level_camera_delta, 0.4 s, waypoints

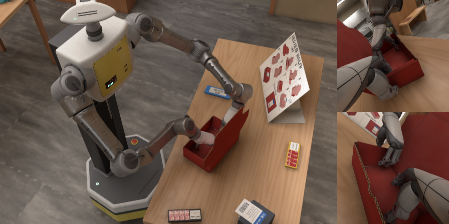R 113 1574 1013, 1 100 0, 100 -1 -8, 86, tips 10 0 134, 25 98 136, 7 107 135, -11 102 131. L 217 1560 1112, 0 100 -1, 56 0 83, 18, tips 17 -37 132, 25 -70 135, 7 -73 135, -11 -74 131. Base. Camera 1592, -4 78 62, 100 5 0

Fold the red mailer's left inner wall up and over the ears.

R498515499500500501485t500510500i500498500m500497501r500500500 L502511502500500500482t498488496i499510498m500505499r500505499 B500500500
